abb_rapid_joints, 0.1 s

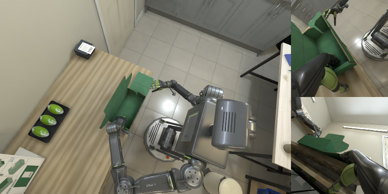R joints -12 10 26 75 132 -79 -116, 377 -267 805, 73 62 -29, 23 18 96, 96, tips 15 -12 123, 21 106 124, 5 106 125, -13 107 121, -28 104 102. L joints 76 37 -87 91 -90 69 141, 469 127 881, 1 31 -95, 1 95 31, 77, tips 15 -1 125, 21 -93 125, 4 -93 125, -12 -93 122, -27 -91 109. Torso joints 434. Base. Camera 348 190 1885, 5 -32 -94, -92 -39 9
T_ROB_R: MoveAbsJ [-12.1,10.0,25.9,75.1,131.8,-79.4,-116.3], vmax, fine, tool0;
T_ROB_R: g_MoveTo 96.0;
T_ROB_R: Set_thumb [15.2,-12.3,123.0];
T_ROB_R: Set_index [20.8,106.0,124.1];
T_ROB_R: Set_middle [4.5,105.9,125.5];
T_ROB_R: Set_ring [-12.5,106.6,121.4];
T_ROB_R: Set_little [-28.2,103.6,102.5];
T_ROB_L: MoveAbsJ [75.7,36.8,-86.6,91.3,-90.1,69.4,141.4], vmax, fine, tool0;
T_ROB_L: g_MoveTo 76.9;
T_ROB_L: Set_thumb [15.1,-0.9,124.6];
T_ROB_L: Set_index [21.4,-92.7,125.2];
T_ROB_L: Set_middle [4.1,-92.9,125.3];
T_ROB_L: Set_ring [-12.4,-93.0,121.5];
T_ROB_L: Set_little [-27.2,-90.5,108.7];
Set_torso [433.7];
Set_base [0.0,0.0,0.0];

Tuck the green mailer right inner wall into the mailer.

T_ROB_R: MoveAbsJ [-13.9,13.5,23.6,86.6,131.0,-74.6,-106.2], vmax, fine, tool0;
T_ROB_R: Set_thumb [15.5,-12.0,122.4];
T_ROB_R: Set_index [20.7,105.9,124.3];
T_ROB_R: Set_middle [4.4,106.6,125.3];
T_ROB_R: Set_ring [-12.5,106.4,121.4];
T_ROB_R: Set_little [-28.3,103.8,102.3];
T_ROB_L: MoveAbsJ [75.4,36.2,-87.7,90.8,-91.4,69.4,142.2], vmax, fine, tool0;
T_ROB_L: g_MoveTo 84.2;
T_ROB_L: Set_thumb [15.0,-0.4,124.6];
T_ROB_L: Set_index [20.9,-105.5,122.7];
T_ROB_L: Set_middle [3.9,-94.7,126.0];
T_ROB_L: Set_ring [-12.4,-93.1,121.5];
T_ROB_L: Set_little [-27.6,-93.2,107.5];
